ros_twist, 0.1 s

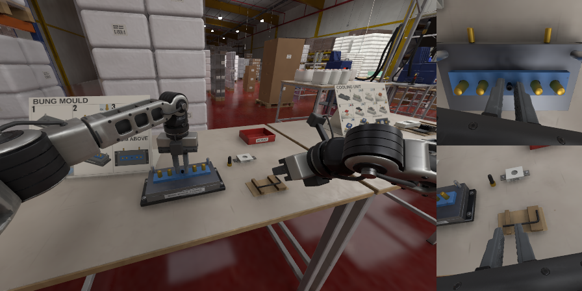R 465 -205 971, 72 20 -67, 27 -96 0, 18. L 566 72 920, 0 0 -100, -4 -100 0, 17. Base. Head -5 27. Camera 131 -8 1220, 89 -8 -45, -9 -100 0

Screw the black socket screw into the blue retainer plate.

right_twist: {linear: {x: 0.000, y: 0.000, z: 0.000}, angular: {x: 0.00, y: 0.00, z: 0.00}}
right_gripper: {position: 0.018}
left_twist: {linear: {x: 0.000, y: 0.000, z: 0.000}, angular: {x: 0.00, y: 0.00, z: 2.12}}
left_gripper: {position: 0.017}
cmd_vel: {linear: {x: 0.000, y: 0.000}, angular: {z: 0.00}}
head: {pan: 0.00, tilt: 0.00}
